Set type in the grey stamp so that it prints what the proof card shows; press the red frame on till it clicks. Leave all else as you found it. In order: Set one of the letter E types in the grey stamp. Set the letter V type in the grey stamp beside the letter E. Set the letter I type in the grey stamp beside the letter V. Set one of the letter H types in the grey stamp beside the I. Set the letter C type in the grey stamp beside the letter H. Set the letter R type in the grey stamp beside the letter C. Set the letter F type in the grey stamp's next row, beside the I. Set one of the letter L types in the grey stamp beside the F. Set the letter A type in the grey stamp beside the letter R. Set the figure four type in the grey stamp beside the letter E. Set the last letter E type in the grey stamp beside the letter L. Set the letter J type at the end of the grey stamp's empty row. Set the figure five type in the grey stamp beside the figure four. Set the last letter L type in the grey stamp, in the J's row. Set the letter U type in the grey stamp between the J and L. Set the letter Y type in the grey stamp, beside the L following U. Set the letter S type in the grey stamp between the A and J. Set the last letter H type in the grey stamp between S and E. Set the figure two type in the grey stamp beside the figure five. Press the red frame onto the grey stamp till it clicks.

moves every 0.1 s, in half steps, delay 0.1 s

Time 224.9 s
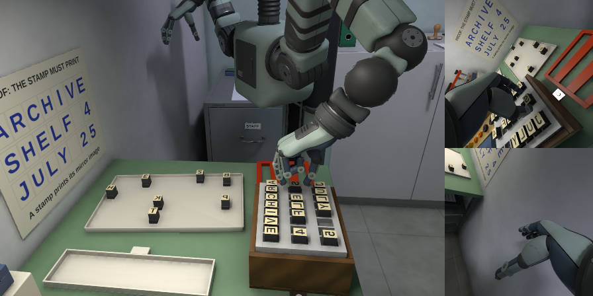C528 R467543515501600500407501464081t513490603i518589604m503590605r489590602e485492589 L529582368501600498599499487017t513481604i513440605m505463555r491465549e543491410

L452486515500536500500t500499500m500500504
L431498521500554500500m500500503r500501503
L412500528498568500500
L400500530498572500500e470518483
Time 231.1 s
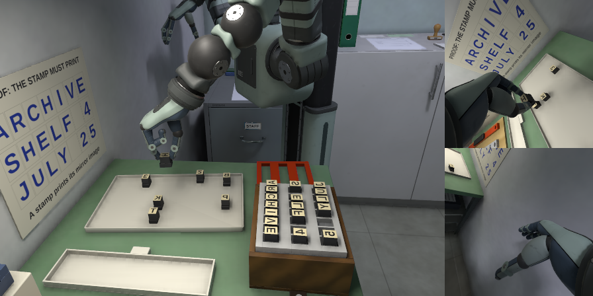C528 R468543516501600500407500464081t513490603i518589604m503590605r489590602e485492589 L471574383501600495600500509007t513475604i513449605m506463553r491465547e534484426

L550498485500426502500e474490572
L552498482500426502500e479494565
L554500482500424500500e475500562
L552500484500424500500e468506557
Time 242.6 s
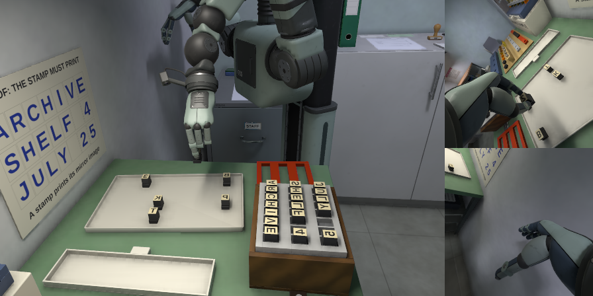C528 R467544516501600500407500464081t513490603i518589604m503590605r489590602e485492589 L485578393500600500504500600007t513474604i513448605m505462553r491465548e529480445

L549494422498530500500e509498496
L557496431498544500500e510498498
L563496434498556500500e520500478
L567496435498566500500e532504452
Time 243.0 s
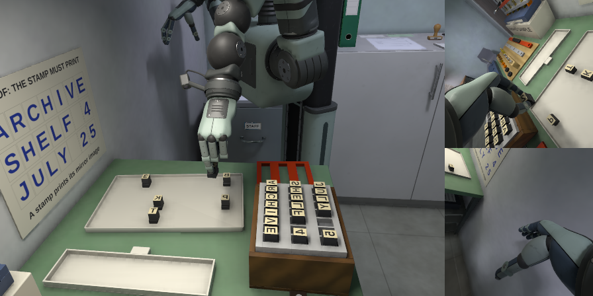C528 R467544516501600500407501464081t513490603i518589604m503590605r489590602e485492589 L495576373500600500525499597007t513474604i514448605m505462553r491464547e533480441

L570498436498572500500e542510431
L572498438498578500500e548520416
L575498442500582500500e542532405
L575498446500582498500e528544399
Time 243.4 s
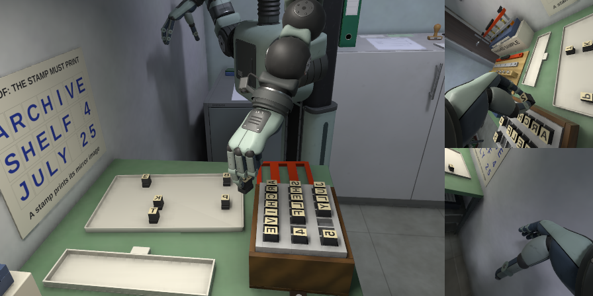C528 R467544516501600500407500464081t513490603i518589604m503590605r489590602e485492589 L509575360500600500570500572007t513474604i514448605m505462553r491464547e541482428

L574498448498578498500e522556396
L569498455498572500500e529566401
L566498462500566500500e547572412
L557500467500556500500
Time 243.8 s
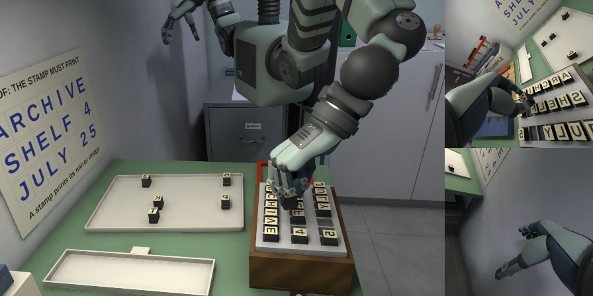C528 R467544515501600500407501464081t513490603i518589604m503590605r489590602e485492589 L525575348500600500597500523007t513474604i514448605m505462553r491464547e547493407

L546500473498544500500
L531500482498528500500
L519504491500514500500
L508510497
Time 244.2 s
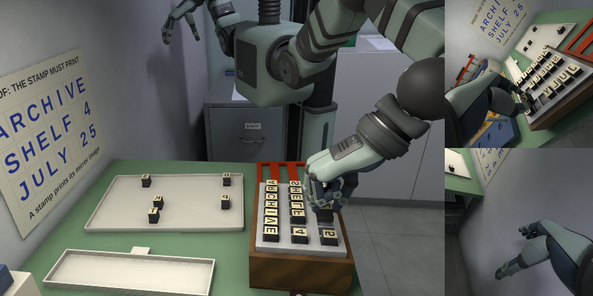C528 R468543515501600500407500464081t513490603i518589604m503590605r489590602e485492589 L534576342500600500600500491007t513474604i514448605m505462553r491464547e560506395

L502516500
L500514502
L500510502
L502504502
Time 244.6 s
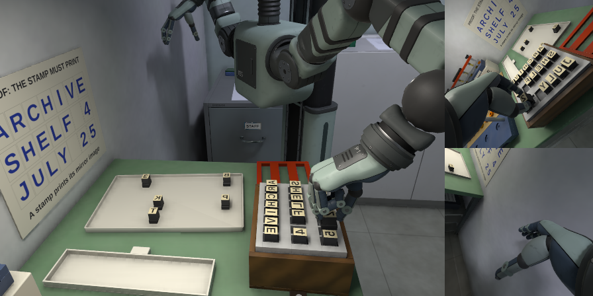C528 R467544516501600500407501464081t513490603i518589604m503590605r489590602e485492589 L536579341500600500599500487007t513474604i514448605m505462553r491464547e561509393

hold
L500498502
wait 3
L501498504
L501496506
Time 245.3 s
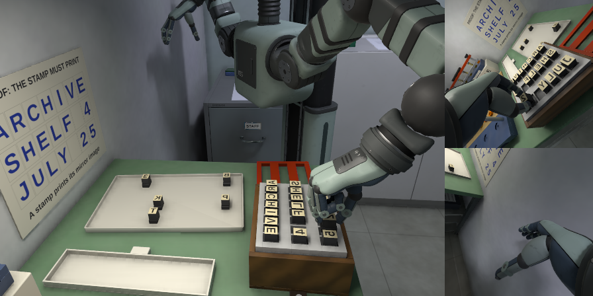C528 R467544516501600500407500464081t513490603i518589604m503590605r489590602e485492589 L536580341500600500599500487007t513474604i514448605m505462553r491464547e560509393

hold
hold
hold
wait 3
L502504502501498506500
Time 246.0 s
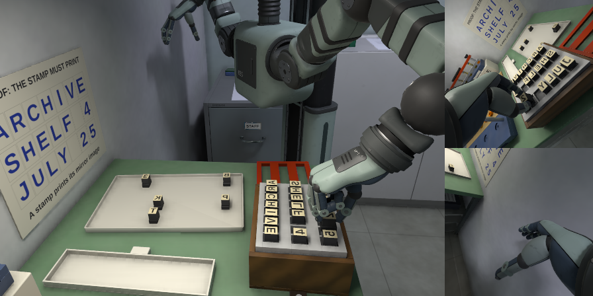C528 R468544515501600500407500464081t513490603i518589604m503590605r489590602e485492589 L536580341500600500599500487007t513474604i514448605m505462553r491464547e560509393

L502508502504496511500
L502510500
L502508502
L500506502
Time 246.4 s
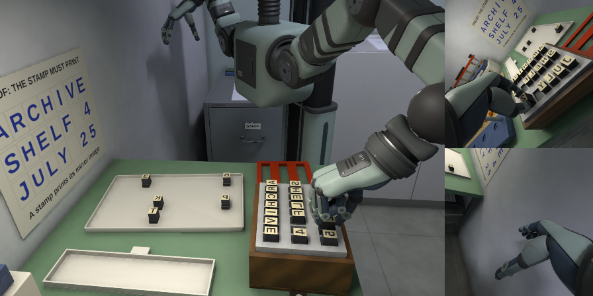C528 R468543515501600500407500464081t513490603i518589604m503590605r489590602e485492589 L536582341495600502599505489007t513474604i514448605m505462553r491464547e563511392

L501506504
hold
hold
hold
